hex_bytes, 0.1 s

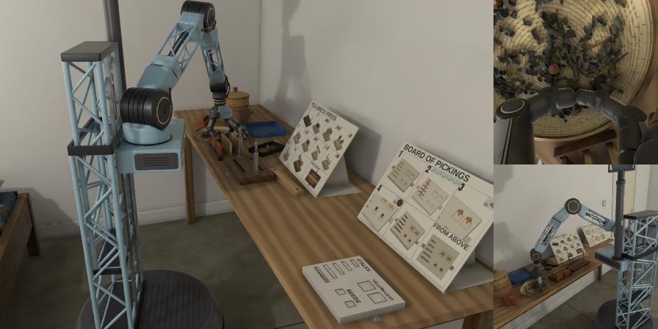R -123 732 2156, 4 100 0, 99 -4 -16, 0, tips 0 -11 158, 30 125 157, 0 8 161, -30 124 157. Base. Camera 1520, 0 38 93, 100 -1 0

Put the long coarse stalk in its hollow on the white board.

8008047D8800800800FFF800800800800800800800800800800800800800800800
